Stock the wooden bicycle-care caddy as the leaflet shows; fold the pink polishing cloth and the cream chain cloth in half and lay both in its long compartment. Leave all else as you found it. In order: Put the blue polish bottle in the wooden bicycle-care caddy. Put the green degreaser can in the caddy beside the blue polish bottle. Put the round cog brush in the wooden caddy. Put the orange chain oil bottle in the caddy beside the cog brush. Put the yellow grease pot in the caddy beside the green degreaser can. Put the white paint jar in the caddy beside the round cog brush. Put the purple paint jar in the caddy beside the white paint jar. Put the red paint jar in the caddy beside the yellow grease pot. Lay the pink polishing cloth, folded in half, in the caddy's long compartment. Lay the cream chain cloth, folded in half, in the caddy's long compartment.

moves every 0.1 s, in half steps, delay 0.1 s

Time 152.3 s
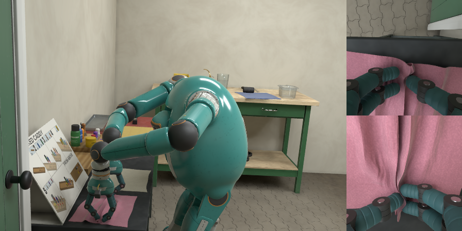C513 R446669605499600500400500503000t500490638i512503640m488503640e452602679 L445668555501600500400501503008t500512643i512486644m488487644e510584530

Rt500511496i500490497m500488496 Lt500486494i500511497m500511496
Rt500509497i500492498m500491497 Lt500495499i500504500m500504500
Rt500504500i500495500m500494499 Lt500500501i500499501m500502501
Rt500501501i500498501m500497500 L501504498t500500501i500499501
R500508500 L501508498i500500501
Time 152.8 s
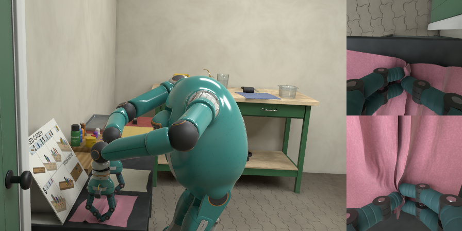C513 R446669605500600499400500503000t500489641i512502643m488502643e452602679 L446668555501600500400501503000t500505641i512492644m488492644e510585530

R500510500i500498500m500496499
Rt500502500m500496500 L501510498t500498500i500501500m500503500
hold
hold
hold
